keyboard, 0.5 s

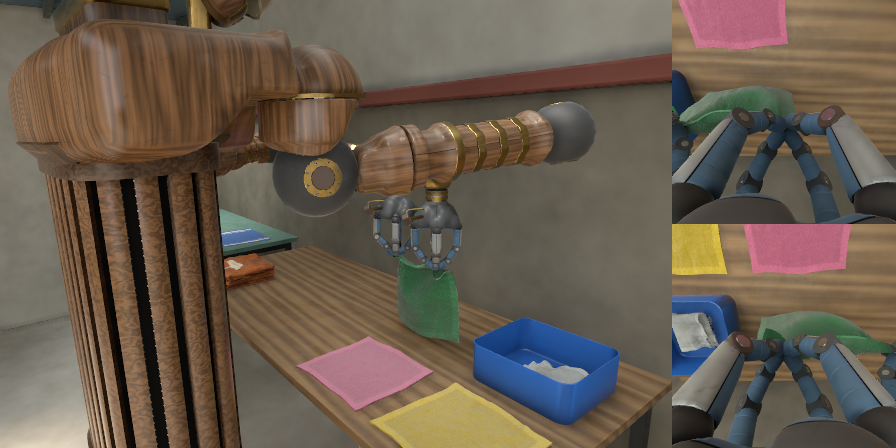R 262 389 1186, 0 100 0, 19 0 98, 2, tips 0 -11 175, 10 -1 173, 1 10 174, -11 -2 174. L 173 387 1320, 0 100 0, -98 0 18, 4, tips 0 15 175, 10 2 172, -1 -9 172, -13 -2 175. Base. Camera 649, -1 22 98, 100 4 0

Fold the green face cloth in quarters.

R> d18 f25 w10 x2 L> d23 f15 w12 x4
